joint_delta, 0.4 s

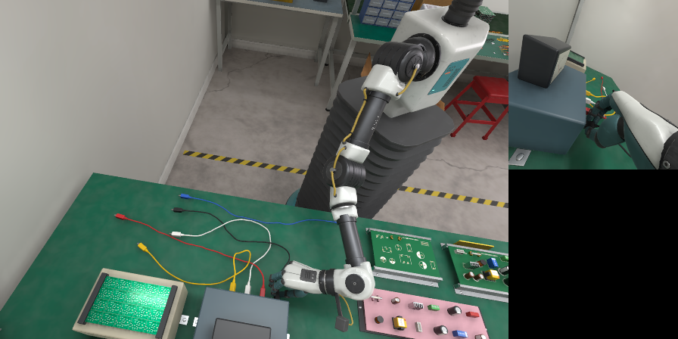R joints 21 31 51 -26 -97 125, 325 -649 71, -11 -39 -91, -70 -62 35, 9, tips 15 36 124, 24 58 126, 6 62 126, -10 43 56, -22 42 51. Torso joints 373. Base. Camera 441 -851 870, -53 32 -78, 43 90 8

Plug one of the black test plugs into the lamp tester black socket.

R527495464488516516491t502521491i497488495m500486494r500500500l501500500 B500500500
